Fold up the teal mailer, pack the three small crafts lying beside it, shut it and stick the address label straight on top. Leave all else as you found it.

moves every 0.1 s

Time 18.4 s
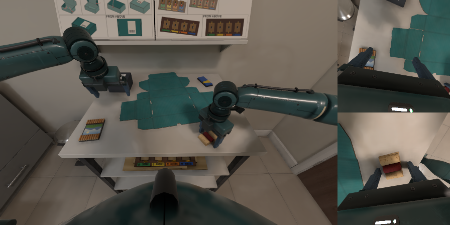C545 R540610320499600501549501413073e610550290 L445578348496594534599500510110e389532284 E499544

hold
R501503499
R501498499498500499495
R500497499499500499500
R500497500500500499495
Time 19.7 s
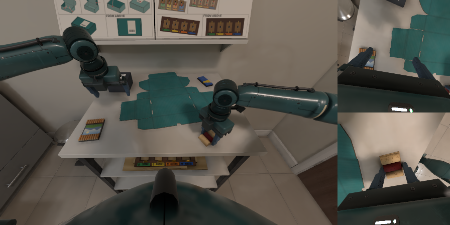C545 R540609319500600500549500413049e610549290 L445578348496594534599500510110e388532283 E499544

hold
R500500500500500500495
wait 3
R502491500500498500500
R507482500499495500500
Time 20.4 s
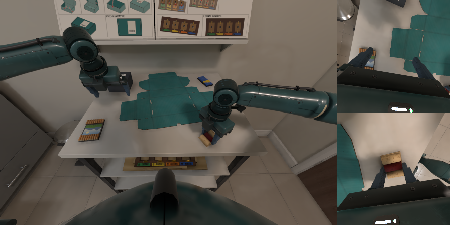C545 R541607319500600500550500413044e610549290 L445578348496594534599500510110e388532283 E499544

R519482500499486500500
R532487500500476500500
R539494500500471500500
R540499500499470500500
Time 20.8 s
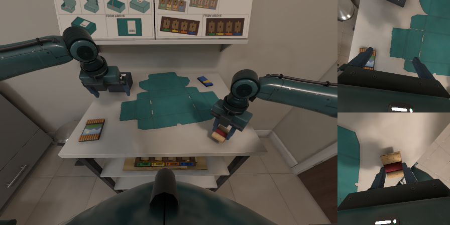C545 R553601319500600500574500433044e618546281 L445578348496594534599500510110e388532283 E499544

R540500500499470500500e519495473
R540501501499469500500e519494472
R540502501499469500500
R539504501500470500500
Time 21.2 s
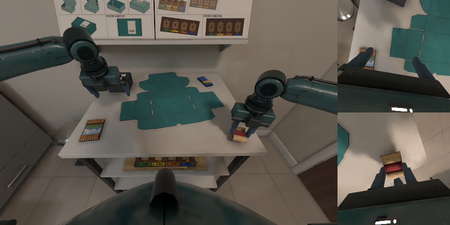C545 R571602319500600499597500474044e627544269 L445579348496594534599500510110e388532283 E499544

R533508500500475500500
R524513500500481500500
R513516500500490500500
R504515500500497500517
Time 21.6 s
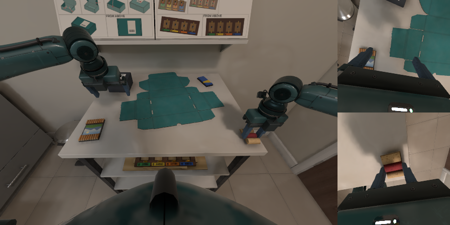C545 R582606320500600500600500501044e630545262 L445578348496594534599500510110e388532283 E499544

R500509500
hold
hold
hold
hold
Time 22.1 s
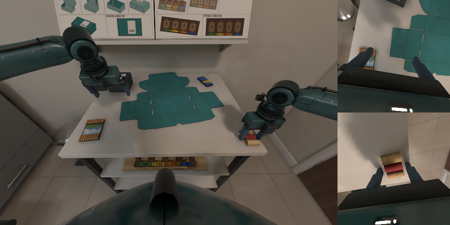C545 R582609320500600500600500502061e630546262 L445578348496594534599500510110e388532283 E499544

R500484501501500500500 L500503513501499500460
R499469506503500500500 L500506527501499500460
R495468524507500500500 L500508531501499500460
R489475542511499500495 L500509530502498500460
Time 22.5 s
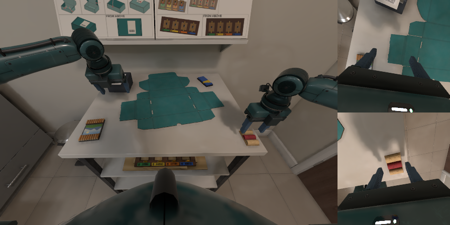C545 R581599324500600506600500502061e629544264 L445581358496594535599500511086e392533287 E499544

R485485552514498501500e488496525 L500511530502498500460e514502512
R482493557517496502495e486497526 L501513530502498500460
R479498557517495502500 L501515528503498500460
R476499556517495502495 L500518526503498500460
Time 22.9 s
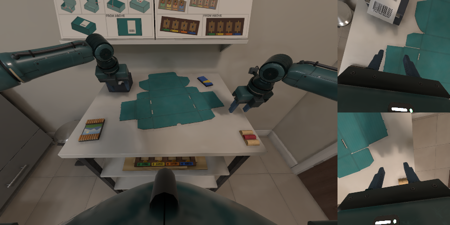C545 R573594348497596528600501507052e623543275 L445586370494592538599500515050e399535293 E499544

R474499556517495502500 L499520525503498500460
R475500555517494501495 L500522523503498501460
R476501555517494501500 L500524519503498501500
R478500556516495502495e477507523 L500526515503498500500
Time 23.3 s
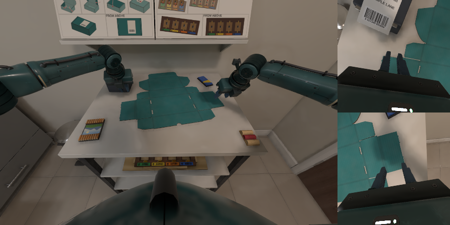C545 R564594369493588548599500515042e614546286 L445594380493591541598500518019e406541297 E499544

R481502557512496502500e472505525 L499526509502498500500
R484505558508497501495e463506530 L499523505
R488512555e457509529 L500519503
R491519549502500500495e454511526 L500516502
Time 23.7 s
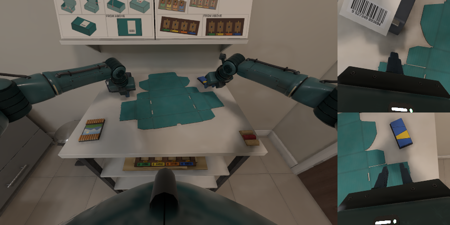C545 R555596397488580559598500520032e598549299 L445606384492590542598500520000e408546299 E499544

R494526530 L500513501
R498529512501500500495 L500511500
R501524503 L500508500
R500518501500500500495 L500510500500500500500
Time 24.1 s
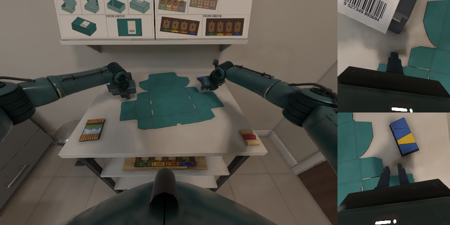C545 R554606406488579560598500520022e588555304 L445609384491590543598500520000e408548299 E499544

R500511501 L500511500
R501508501500500500495
hold
R503508501499501499496
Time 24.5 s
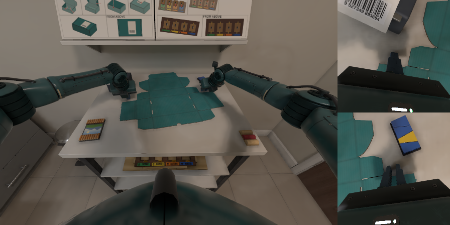C544 R553608406487578561598500520013e588556304 L445609385492589544598500520000e408548299 E499544

hold
R504508502499501499497
hold
R505507499499501498497 L500511497
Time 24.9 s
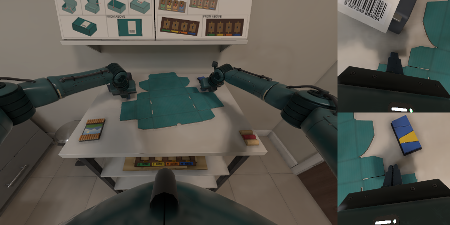C544 R553608406487578561598501520001e588556304 L445609385492589544598500520000e408548299 E499544

R507506486 L502508485e491497496
R509505471498502499500 L504505472498501500500
R508505466498502499500e530496484 L504504470498502500500
R504505470498502499500 L502504476497502500500
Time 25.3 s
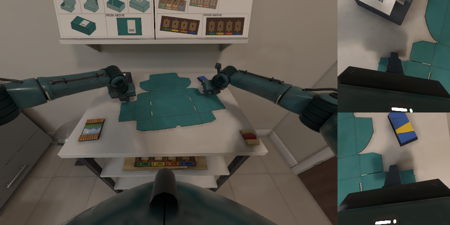C545 R555607397489578561598500518000e598555298 L446609376492589545598500518000e402546296 E499544

R502505472499503499500 L499504480497503500500
R502505467498503499500 L499504478498503500500
R503505461498503500500 L499504473498503500500
R503505456498504500500 L499504469498504500500
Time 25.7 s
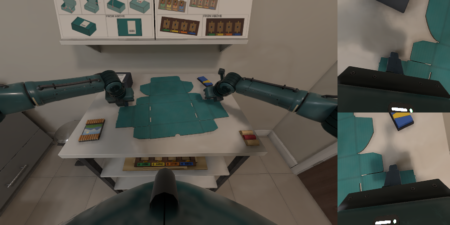C545 R555608383491578562599500514000e607554291 L446610368494589545599500514000e397546291 E499544

R502505451498504500500 L499504466498504500500
R501505449498504500500e521498479 L499504464498503500500
R501505449498504500500e520496479 L499504462498503500500
R501505449499504500500 L499504462498504500500
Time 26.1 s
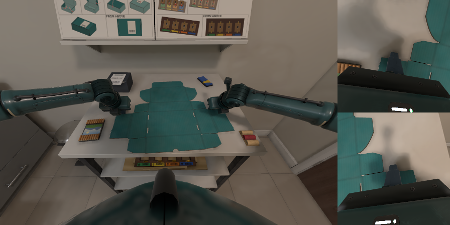C545 R556608363495578562600500509000e617554282 L445610353497589546600499509000e389545284 E499544

R501505451499503499500 L499504463497503500500
R500505454497503499500 L499504466497503500500e489497487
R500505461 L499504470
R500504465497502500500 L499504473498502500500
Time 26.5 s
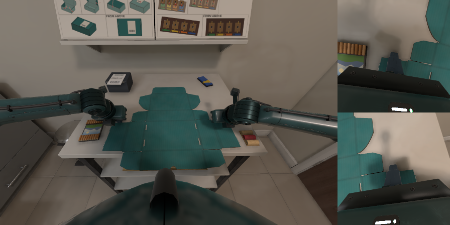C545 R556608345498578563600499505000e623554274 L445610340499589546600499504000e383545278 E499544

R500504470 L499504476
R500504476498501500500 L499504479497501501500
R500504481 L499504483
R500504484499501500500 L499504486498501500500
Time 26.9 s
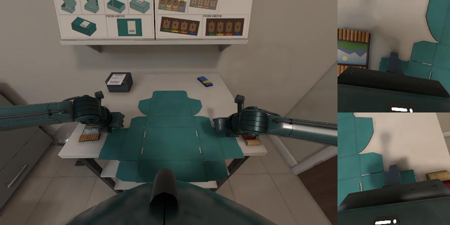C545 R556608335498578562600500503000e625554271 L445610332499589546600500503000e380545274 E499544

R501504489 L499504490
L500504494497500500500
hold
hold
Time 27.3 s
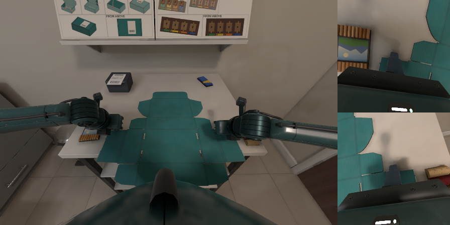C545 R556608333499578563600500502000e625554270 L445610330500589545600499502000e379545273 E499544

hold
R500485498 L500485497
R500469498 L500468497
R500473499e501487501 L499472499
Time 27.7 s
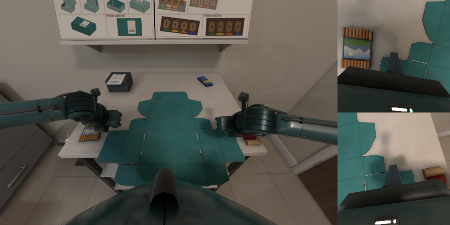C545 R556603332499578562600500502000e626552269 L445605330500590544600499502000e379543272 E499544

hold
L500500501
hold
B499500500
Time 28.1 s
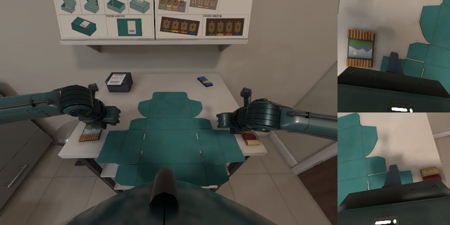C545 R556599332499579562600500502000e626550270 L445601330500590544600499502000e379542272 E499544

B491499499
B476498498
B461496496
B452495496
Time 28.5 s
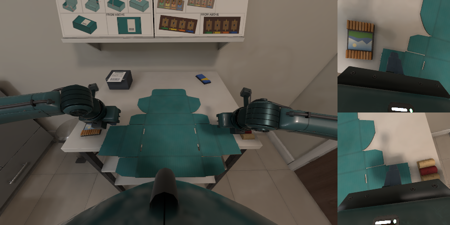C545 R556599332499579561600500502000e626550270 L445601330500590543600499502000e379542272 E499544

B452496496
B460497496
B474497497
B491499499
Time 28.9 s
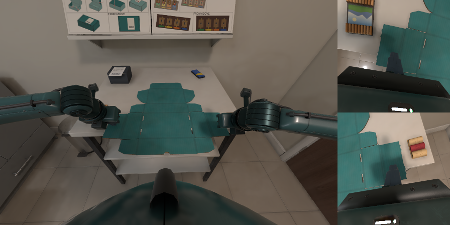C544 R556599333499578562600500502000e626551271 L445600330499590544600500502000e379542273 E499544

hold
hold
hold
hold
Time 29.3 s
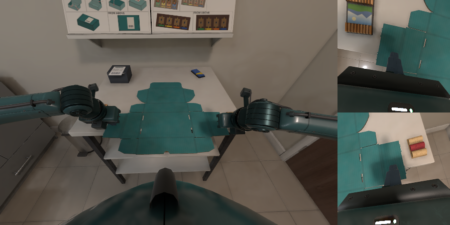C545 R556599332499579562600500502000e626550270 L445601330499590544600500502000e379542272 E499544

hold
R500500503499500501500 L503499502500501500540
R501498520495499506500 L518496510500509500540
R501495538491498512500 L535492519500517500540
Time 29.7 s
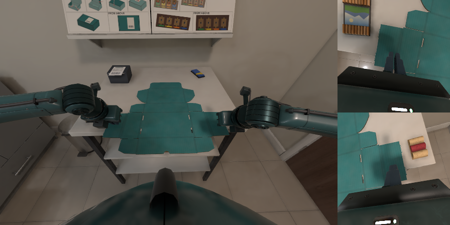C545 R556599334497580560600502503000e626550270 L446600330500590544600500500006e380542274 E499544

R501493547489497516500 L545492521500521500540
R500492547489497517500 L547494518500523501540
R498492546488497518500 L548497513501523500540
R496492546487497519500e491501513 L548500507502522499540e524498522
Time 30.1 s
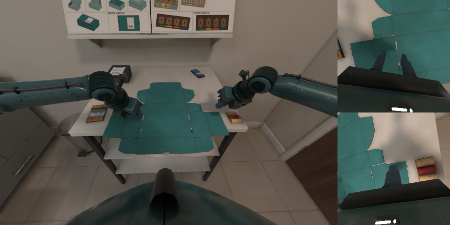C545 R556596357472586543596529504000e622549277 L468597339516590541593500464046e391541287 E499544

R495493543487497520500 L544503496502518499540
R494493540486497520500 L541504487502515498540
R492495533489498522500 L539508482502514498532
R492495529494502526500 L538511479503515498500
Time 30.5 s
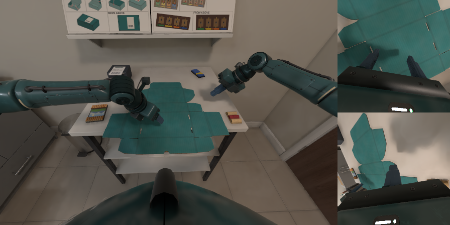C545 R553592374444579525581558499000e610553289 L487599335528588538581500441082e400542294 E499544

R492496525497504528500 L528516483503513498500
R491496522498505528500 L514521491502509499500e506510503
R490497519498506528500 L504521497500505499500
R490498516498505528500 L500517499
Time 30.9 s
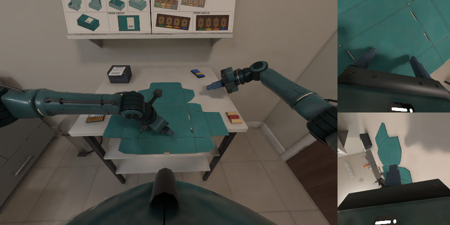C545 R549591384417549527549587491000e602562294 L495608330535587536572500430096e404547296 E499544

R493499510499504520500 L499511500500500500500
R497499504500502508500
R500500501
hold
hold
